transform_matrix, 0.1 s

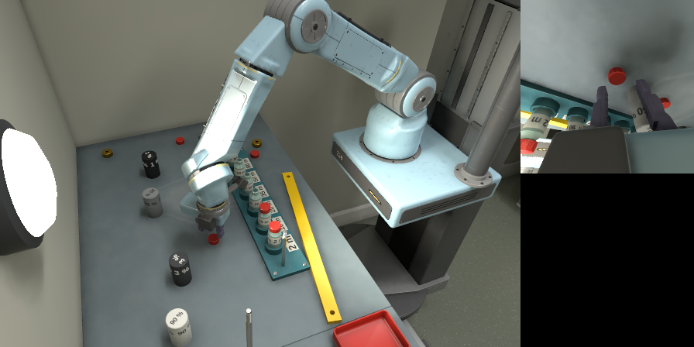R 587 106 43, -6 -6 -100, 71 -71 0, 38. Camera 710 698 736, -27 -71 -65, -94 35 0
matrix: 0.706 0.706 -0.056 0.587 0.704 -0.708 -0.059 0.106 -0.082 0.002 -0.997 0.043; gripper: 0.038

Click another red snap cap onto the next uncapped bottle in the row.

matrix: 0.707 0.705 -0.057 0.587 0.703 -0.709 -0.059 0.106 -0.082 0.002 -0.997 0.040
